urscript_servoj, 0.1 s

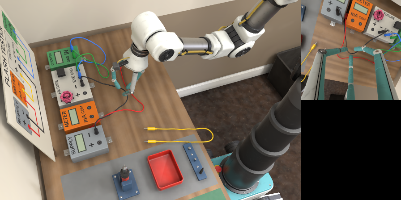R joints 4 14 -9 118 9 -105 111, 483 -292 129, 25 -5 -97, -14 -99 2, 24, tips 0 -19 200, 16 9 200, -16 9 199. Torso joints 525. Base. Camera 619 300 981, -21 -51 -84, -95 31 5
servoj([0.0631, 0.2411, -0.1506, 2.0540, 0.1526, -1.8266, 1.9348])
rq_move(219)
set_thumb([0.000, -0.019, 0.200])
set_index([0.016, 0.009, 0.200])
set_middle([-0.016, 0.009, 0.199])
set_torso([0.525])
set_base([0.000, 0.000, 0.0000])

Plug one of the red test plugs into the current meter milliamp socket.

servoj([-0.0912, 0.1936, -0.2089, 2.1538, 0.0261, -1.7275, 2.0192])
rq_move(218)
set_index([0.017, 0.009, 0.200])
set_middle([-0.016, 0.009, 0.200])
